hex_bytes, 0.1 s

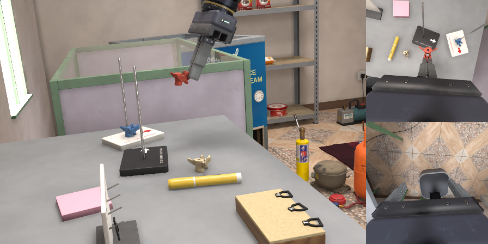R 458 163 820, 0 100 0, 94 0 34, 110. L 11 131 839, -43 89 -15, -32 0 95, 2. Camera 294, -2 26 96, 100 8 0

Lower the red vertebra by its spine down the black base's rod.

8008008008008008000008F87D37BA800800800FFF
